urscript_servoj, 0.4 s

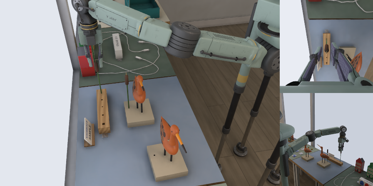R joints 16 108 92 49 75 101 50, 717 -437 965, 0 0 -100, -89 45 0, 28. Torso joints 607. Camera 1057 380 1522, -43 -63 -65, -81 58 -3
servoj([0.2836, 1.8853, 1.5983, 0.8540, 1.3124, 1.7608, 0.8801])
rq_move(196)
set_torso([0.607])

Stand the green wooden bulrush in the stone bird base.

servoj([0.2688, 1.8667, 1.6026, 0.8875, 1.3180, 1.7371, 0.8646])
